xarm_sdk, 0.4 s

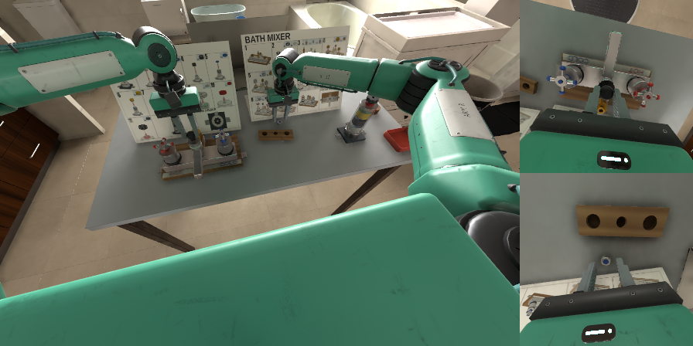R 667 -238 34, -1 0 -100, 1 100 0, 38. L 538 95 149, -14 -1 -99, 0 100 -1, 24. Base. Camera 123 -17 524, 52 -13 -85, -24 -97 0
right.set_servo_cartesian([667.5, -237.7, 34.2, -179.8, -0.3, 179.3])
right.set_gripper_position(293)
left.set_servo_cartesian([537.7, 95.0, 149.2, -179.7, -7.9, -179.9])
left.set_gripper_position(189)
base.move(0.0, 0.0, 0.0)

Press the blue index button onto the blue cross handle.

right.set_servo_cartesian([667.0, -238.0, 29.2, -179.8, -0.2, 179.3])
left.set_servo_cartesian([537.9, 94.8, 148.4, -179.6, -7.9, -179.9])
left.set_gripper_position(0)
base.move(0.1, 0.0, 0.0)
